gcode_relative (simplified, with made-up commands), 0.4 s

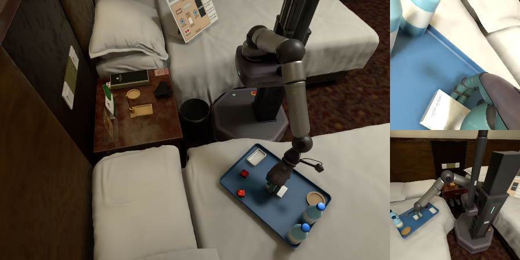R 91 674 550, -1 0 -100, 75 66 -1, 54, tips 15 11 125, 24 80 126, 7 81 125, -10 40 66, -22 39 59. Base. Camera 476 1063 1546, -5 -59 -80, -100 10 -1

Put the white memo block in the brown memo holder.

G91 G1 X0.0 Y0.0 Z0.0 A0.0 B0.0 C0.0 S37.2
M100 (thumb) 0.9 8.5 -1.4
M100 (index) -0.8 -5.6 -0.8
M100 (middle) 0.1 -5.6 -1.8
M100 (ring) 0.1 0.0 -4.9
M100 (little) 0.8 0.0 -3.1
